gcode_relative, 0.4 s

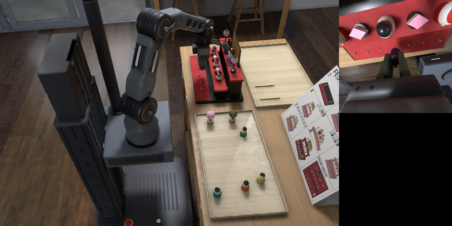R 358 322 111, 0 -1 -100, -3 -100 1, 17. Base. Camera 175 -831 962, 0 70 -72, 100 -6 -6

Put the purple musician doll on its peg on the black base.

G91 G1 X-7.8 Y82.8 Z-22.5 A0.2 B0.4 C-0.5 S11.0
